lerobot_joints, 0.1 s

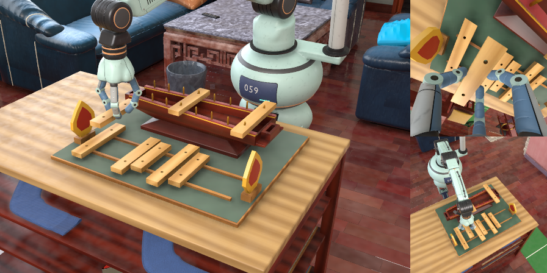R joints 10 55 45 1 74 -101, 660 -118 131, 0 -1 -100, -1 100 -1, 37, tips 0 -31 147, 19 14 144, -19 14 145. Torso joints 289. Base. Camera 1544 682 711, -75 -45 -49, -52 85 1
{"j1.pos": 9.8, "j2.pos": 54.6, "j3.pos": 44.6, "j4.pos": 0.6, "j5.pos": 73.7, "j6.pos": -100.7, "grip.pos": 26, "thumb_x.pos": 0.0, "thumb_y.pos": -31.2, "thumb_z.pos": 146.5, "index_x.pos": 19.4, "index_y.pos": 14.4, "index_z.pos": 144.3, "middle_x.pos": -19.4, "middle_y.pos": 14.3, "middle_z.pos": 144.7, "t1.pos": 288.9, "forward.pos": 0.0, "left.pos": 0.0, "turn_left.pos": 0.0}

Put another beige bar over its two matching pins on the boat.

{"j1.pos": 9.5, "j2.pos": 45.7, "j3.pos": 57.8, "j4.pos": 0.6, "j5.pos": 69.5, "j6.pos": -100.3, "grip.pos": 15, "thumb_x.pos": 0.0, "thumb_y.pos": -21.7, "thumb_z.pos": 143.0, "index_x.pos": 16.3, "index_y.pos": 8.7, "index_z.pos": 142.5, "middle_x.pos": -15.8, "middle_y.pos": 8.8, "middle_z.pos": 142.7, "t1.pos": 288.9, "forward.pos": -0.1, "left.pos": 0.0, "turn_left.pos": 0.0}
